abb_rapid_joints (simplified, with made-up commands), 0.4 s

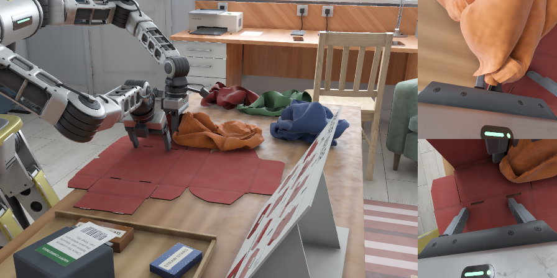R joints 56 6 -86 86 55 -61 3, 387 140 18, 10 45 -89, 97 -22 0, 89. L joints 86 44 -116 91 89 -61 35, 450 233 19, -2 -3 -100, -21 -98 4, 5. Torso joints 416. Base. Camera 579 -1168 534, -2 93 -35, 100 2 1
T_ROB_R: MoveAbsJ [55.8,5.6,-85.6,85.6,55.0,-61.0,2.6], v10, fine, tool0;
T_ROB_R: g_MoveTo 89.4;
T_ROB_L: MoveAbsJ [85.9,44.2,-115.7,91.1,88.8,-61.2,35.0], v10, fine, tool0;
T_ROB_L: g_MoveTo 5.2;
Set_torso [415.5];
Set_base [0.0,0.0,0.0];

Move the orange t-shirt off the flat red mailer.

T_ROB_R: MoveAbsJ [55.0,5.0,-86.5,83.6,55.3,-60.4,1.1], v30, fine, tool0;
T_ROB_R: g_MoveTo 89.6;
T_ROB_L: MoveAbsJ [85.5,42.4,-114.7,87.6,89.5,-61.0,33.8], v40, fine, tool0;
T_ROB_L: g_MoveTo 7.0;
Set_torso [414.5];
Set_base [0.0,-0.1,0.0];
